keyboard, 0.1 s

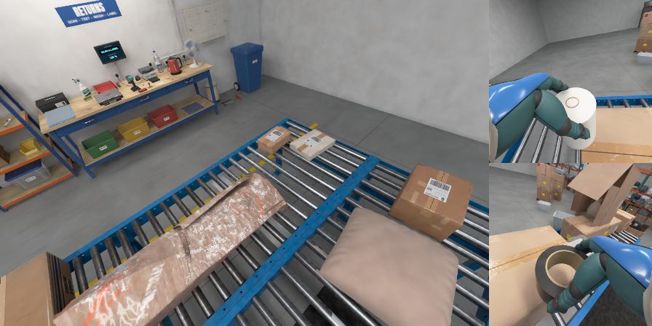R 606 757 -2390, 40 91 -14, -34 0 -94, 96, tips 15 -15 121, 21 110 120, 3 107 126. L 995 688 -2285, -15 85 -51, -91 8 40, 88, tips 15 0 125, 21 -107 124, 4 -98 125. Base. Camera 2012, -7 69 72, 99 10 0

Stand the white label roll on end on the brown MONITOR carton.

R> d22 f1 s6 q2 x3 L> x15
